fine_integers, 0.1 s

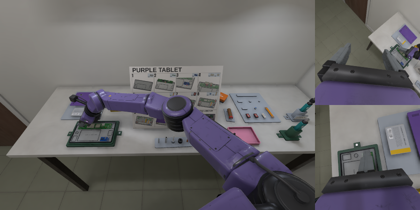R 663 115 37, 28 59 -76, 90 -43 0, 0. L 457 409 354, 62 16 -77, 24 -97 0, 94. Base. Head -26 46. Camera 118 -37 601, 63 -30 -71, -43 -90 0
66298,11504,3747,-22287,-14148,-8356,0,45664,40886,35428,-28511,-3514,-10375,9400,0,0,0,-4492,7990

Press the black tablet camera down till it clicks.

66313,11520,3990,-22339,-14168,-8219,9,46027,41008,35266,-28537,-3519,-10324,9400,6,0,4,-4485,7989
